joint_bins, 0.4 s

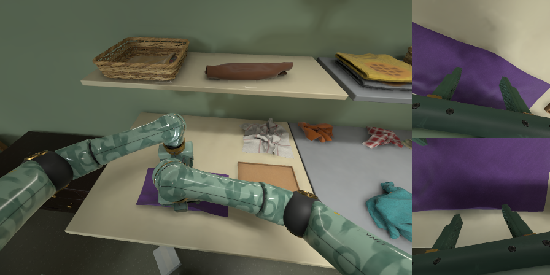R joints 52 -5 -79 94 84 -130 122, 343 98 885, 17 0 -99, 21 -98 3, 71. L joints 61 31 -71 95 97 -111 -74, 469 141 886, 2 -1 -100, 20 -98 2, 69. Torso joints 368. Base. Head 6 46. Camera 136 8 1406, 69 7 -72, 10 -99 0

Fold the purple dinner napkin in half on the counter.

126 117 129 113 119 132 157 176 130 113 126 111 128 126 92 177 128 128 128 128 128 128
